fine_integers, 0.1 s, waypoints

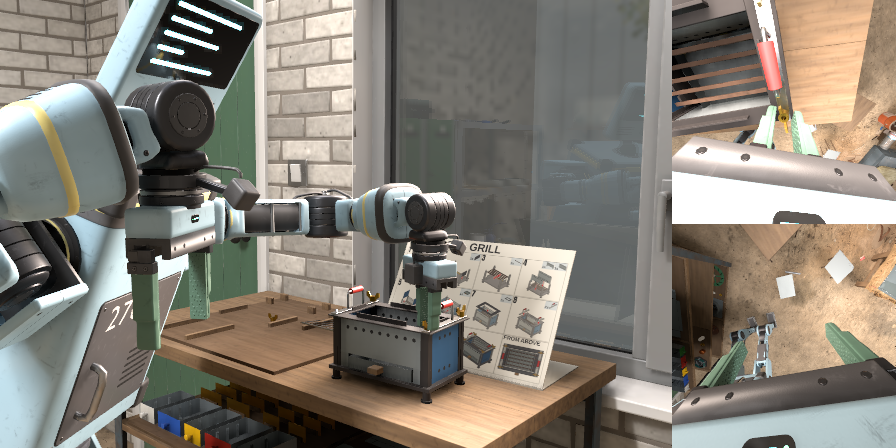R 330 -340 305, 1 0 -100, 0 -100 0, 110. L 544 282 157, 0 2 -100, 64 -77 -2, 23. Base. Camera 631 -975 482, -20 97 -11, 98 21 0
32972,-34043,30520,31399,12,134,11000,54406,28223,15720,-29392,-10576,-19,2270,0,0,0

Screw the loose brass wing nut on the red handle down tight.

32959,-34099,30513,31425,-3,-4,11000,54328,28132,15720,-29367,-10652,-24,2270,4,59,4
